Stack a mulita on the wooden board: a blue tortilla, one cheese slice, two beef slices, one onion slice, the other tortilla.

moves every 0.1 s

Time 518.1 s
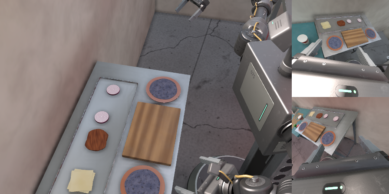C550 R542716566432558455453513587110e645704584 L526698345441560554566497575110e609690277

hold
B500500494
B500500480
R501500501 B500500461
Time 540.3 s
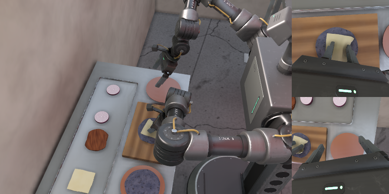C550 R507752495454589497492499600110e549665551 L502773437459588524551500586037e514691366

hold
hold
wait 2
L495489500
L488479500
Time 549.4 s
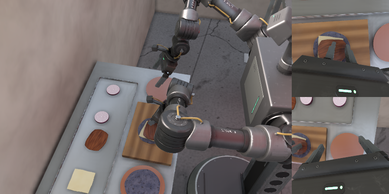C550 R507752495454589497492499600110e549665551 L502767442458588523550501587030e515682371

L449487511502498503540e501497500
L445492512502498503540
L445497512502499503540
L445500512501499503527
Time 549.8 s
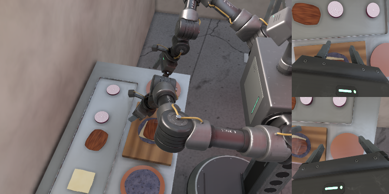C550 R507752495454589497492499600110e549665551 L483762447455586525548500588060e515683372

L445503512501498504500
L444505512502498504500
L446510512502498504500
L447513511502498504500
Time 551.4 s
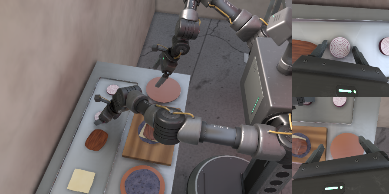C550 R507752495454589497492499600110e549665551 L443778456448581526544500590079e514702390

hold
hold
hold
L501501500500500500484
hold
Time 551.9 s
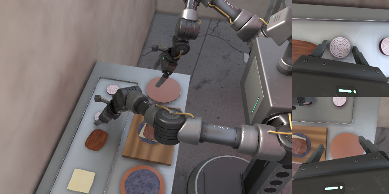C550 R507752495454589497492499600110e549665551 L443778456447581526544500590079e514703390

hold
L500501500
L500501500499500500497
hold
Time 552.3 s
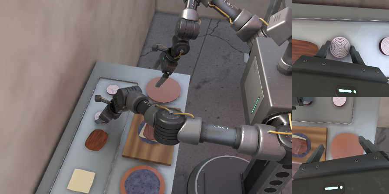C550 R507752495454589497492499600110e549665551 L443778456447581526544500590062e514703390

hold
L500492500
L501482499
L504472499
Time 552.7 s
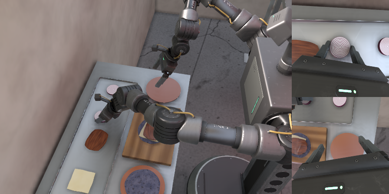C550 R507752495454589497492499600110e549665551 L443775456447581525544501590062e514701390

L508470498e501474491
L510476497e501478490
L509484496
L506493498
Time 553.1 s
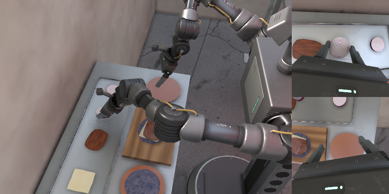C550 R507752495454589497492499600110e549665551 L446766455447581525544501590062e514693387

hold
hold
hold
hold
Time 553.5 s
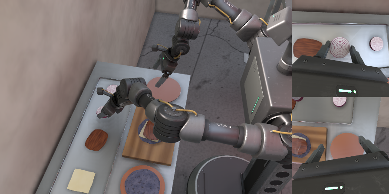C550 R507752495454589497492499600110e549665551 L447765455447581525544501590062e514692386

L513497495500501499500
L527495490
L541492485500501498500
L548493483499502497500
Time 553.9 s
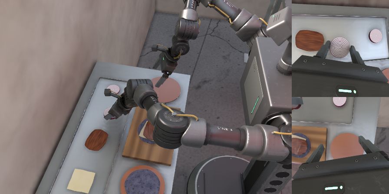C550 R507752495454589497492499600110e549665551 L455764451449582526545500589062e514689379

L554493482498502496500
L555495482498502496500
L557497481498502496500
L557498480498502496500e504486480
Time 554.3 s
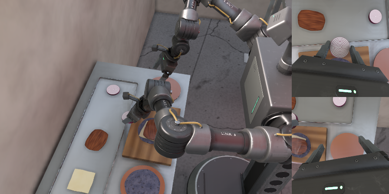C550 R507752495454589497492499600110e549665551 L479762443453585525548500588062e515684369

L557501481498502495500e504487485
L554504482498502496500e503490489
L546512485498502496500e501499494
L535517488499502497500e499506496
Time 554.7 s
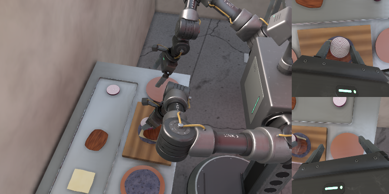C550 R507752495454589497492499600110e549665551 L497763437457587525550500586062e516681364

L521521493e498510501
L510520497e497512502
L503514499e498510503
L501507500499500499517e498508500
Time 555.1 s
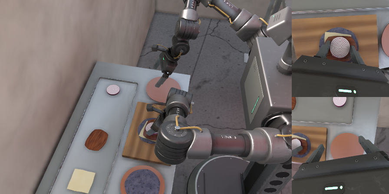C550 R507752495454589497492499600110e549665551 L502771435459588525551499586062e515685364

L500503500e499504501
L500502500500500500500e500501502
hold
hold
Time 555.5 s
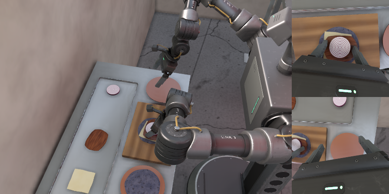C550 R507752495454589497492499600110e549665551 L502772435459588525551499586079e515686364

hold
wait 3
L499488494
L497476486500498500500
L493473471500493500500
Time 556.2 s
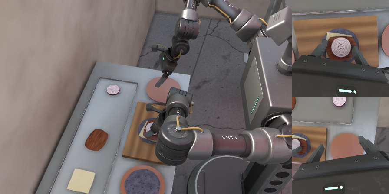C550 R507752495454589497492499600110e549665551 L502767433459588524550500586079e516683362

L490480456500487500461
L488489446500484499500
L487495442500482499500
L487500441499482499500e513497460
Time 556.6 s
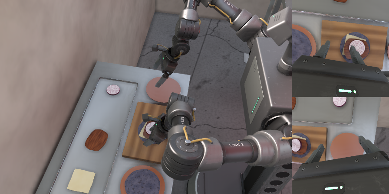C550 R507752495454589497492499600110e549665551 L497762414456588516533499595056e520679347

L487504442499482500500e515492463
L488508442499483500500e516493466
L488513444500483500500e515501468
L490519451500485500500
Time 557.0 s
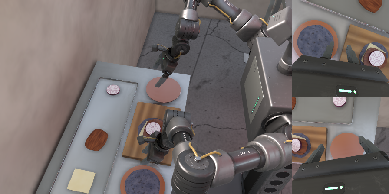C550 R507752495454589497492499600110e549665551 L493764394454589506513499599040e526677333

L491524460500488500500
L495525475499493500500
L497523487e499522492
L499514497e498515497
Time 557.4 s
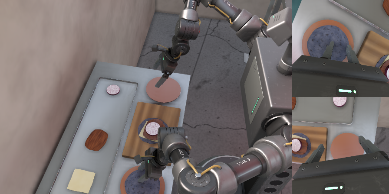C550 R507752494454589497492499600110e549665551 L489774380454589500498500600040e527685326

Le500508497
hold
hold
L502501501
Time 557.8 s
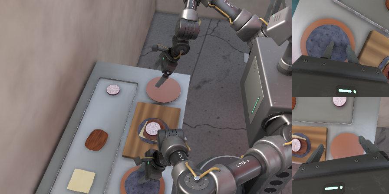C550 R507752495454589497492499600110e549665551 L489775380453589499498500600040e527687326

L503502501
L502504501
L501505500
L500505500
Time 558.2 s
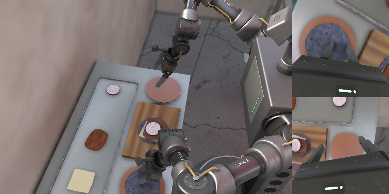C550 R507752495454589497492499600110e549665551 L490776380453588499498500600040e527688326

L500504500500500500490
L500504500500500499490
L500504500500500499490
hold
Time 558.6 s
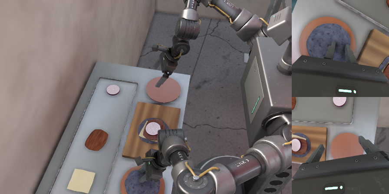C550 R507752495454589497492499600110e549665551 L490776380453588499498500600030e527688326

L500504500500500500490
L500504499500500499490
L500504499500500499490
L500504499500500499490
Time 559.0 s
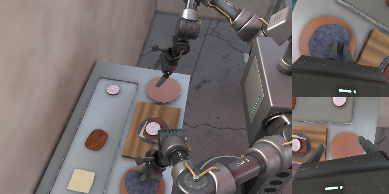C550 R507752495454589497492499600110e549665551 L490776380453588499498500600018e527688326

L500504499500500500491
L500504499500500500494
hold
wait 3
L500494499
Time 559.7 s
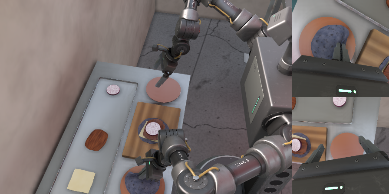C550 R507752495454589497492499600110e549665551 L490776380453588499498500600003e527688326

L500483500
L499468501501501499500
L500457502500502500500
L501449505500508500500
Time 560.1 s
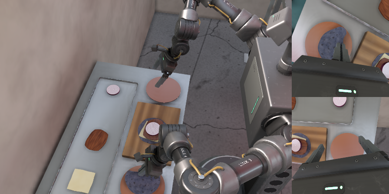C550 R507752495454589497492499600110e549665551 L490766380454589500500499600003e529681325

L501446510500514500500e517469491
L501451520500518500500e514471496
L500457532500519501500e506474507
L501469544500519500500e496481519
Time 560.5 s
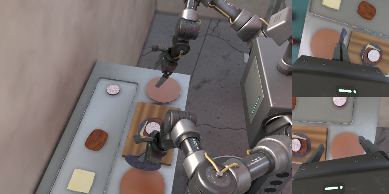C550 R507752494454589497492499600110e549665551 L490749386454588508518500598003e534670324

L501480552500518500500e489487527
L503489557500519500500e485492532
L504496557500518501500e484496534
L507501554501514500500e484497537
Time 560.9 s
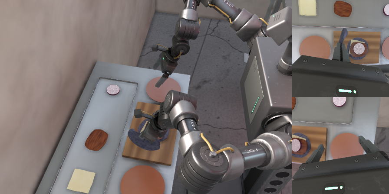C550 R507752495454589497493499600110e549665551 L492741408458588521544500590003e529666336

L509506548501508500500
L512510538
L513514530
L514516524
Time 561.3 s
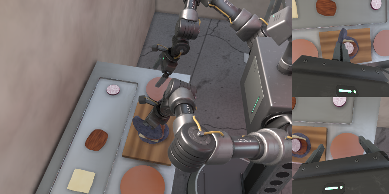C550 R507752495454589497492499600110e549665551 L496745424459588524550500586003e524666350

L513516522
L514517522
L513518523
L513519522
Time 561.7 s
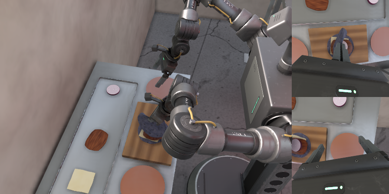C550 R507752494454589497492499600110e549665551 L501751433459588524550499586003e520669361

L512520521
L511521519
L510523517
L506520510e496511517
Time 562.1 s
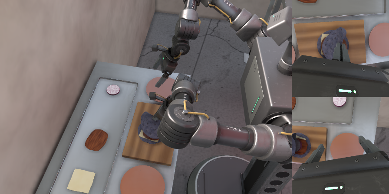C550 R507752495454589497492499600110e549665551 L505758440459588524550500586003e518674371

L502516503
L500513499
L500512498
L500510498
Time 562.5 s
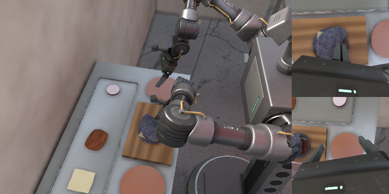C550 R507752495454589497492499600110e549665551 L506766442459588524550499586003e516678373

L499506499500500500539
L500504500
hold
hold
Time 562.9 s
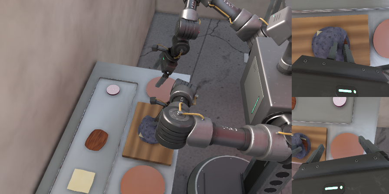C550 R507752495454589497492499600110e549665551 L506768441459588524550499586027e516679373

hold
hold
L500500500
hold
hold
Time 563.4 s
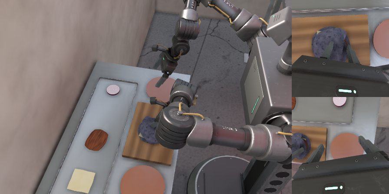C550 R507752495454589497492499600110e549665551 L506768441459588524550499586042e516679373

hold
L500488499
L500474498500499500500
L498461494500497500500
L496457488500495500540
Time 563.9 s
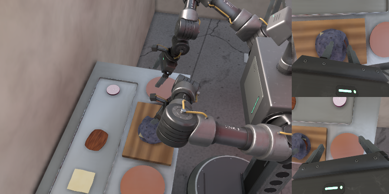C550 R507752495454589497492499600110e549665551 L506761441459588524550499587042e518673371

L492458477500493500540
L489463468499493500540e515472469
L486471459499492500540e515479462
L484479455500493500540e514487458
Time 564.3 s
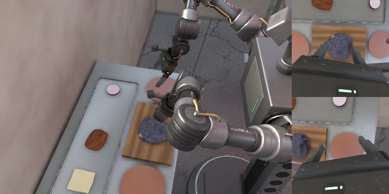C550 R507752495454589497492499600110e549665551 L502745430457588519541500591076e523662360

L484486455500493500533e512495458
L486490459500494500500
L488495466500494499500
L491496474500496499500
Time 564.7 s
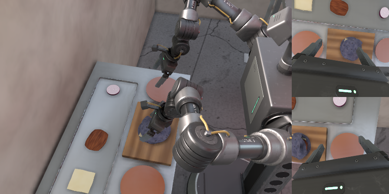C550 R507752494454589497492499600110e549665551 L496740415456588516533499594109e528662345

L495498485499498500500
L498499494
hold
hold
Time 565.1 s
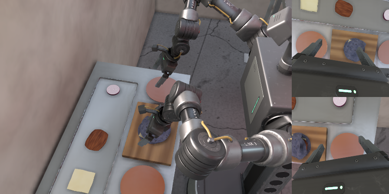C550 R507752494454589497492499600110e549665551 L494740409456588515531500595109e529662342

hold
hold
hold
hold
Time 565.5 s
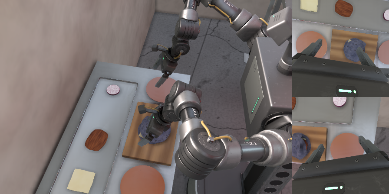C550 R507752495454589497492499600110e549665551 L494740409456588514531500595109e528662342

hold
hold
hold
hold
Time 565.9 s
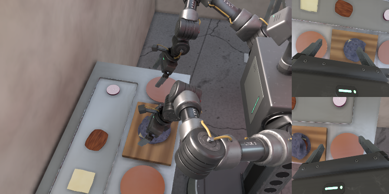C550 R507752495454589497492499600110e549665551 L494740410455588514531500595109e528662342

hold
hold
hold
hold
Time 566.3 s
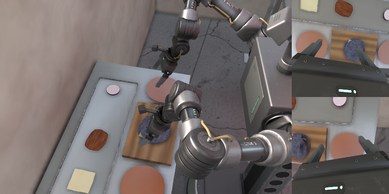C550 R507752495454589497492499600110e549665551 L494740410455588514531500595109e528662342

done
